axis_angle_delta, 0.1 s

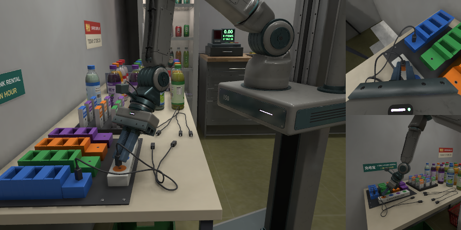R 592 96 66, 54 36 -76, 55 -83 0, 12. Base. Camera 707 685 357, -38 -87 -30, -92 40 0

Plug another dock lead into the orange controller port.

position: 0.0 0.0 -1.2; rotation: -0.38 0.01 -0.92 0.1; gripper: 0.0
base: 0.0 0.0 0.0
